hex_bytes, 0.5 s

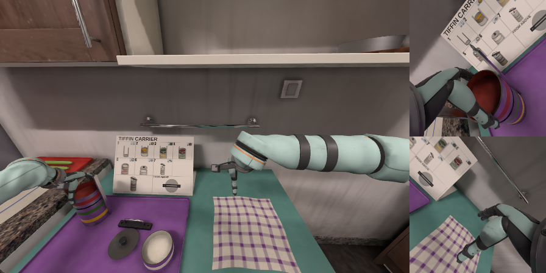R 92 332 352, 0 100 0, 4 0 100, 81, tips 13 -10 103, 18 89 104, 3 90 105. L -481 428 395, 1 100 0, 1 0 -100, 81, tips 13 14 101, 18 -95 100, 4 -94 102. Base. Camera 577, 0 43 90, 100 0 0

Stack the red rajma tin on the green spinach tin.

7FF7FB7FD8008008000008008008008008008008008008007FF7FF8528008008000007F48757EC8007A97E98037DF7FB800800800
